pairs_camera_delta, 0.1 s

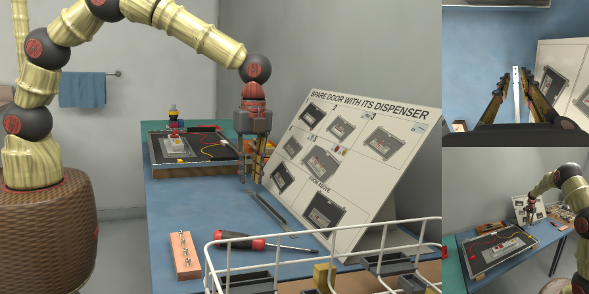R 78 76 882, -3 97 25, 95 -5 30, 26. Camera 301, 2 -97 -25

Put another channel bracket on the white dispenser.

position x=+0 y=+0 z=+2
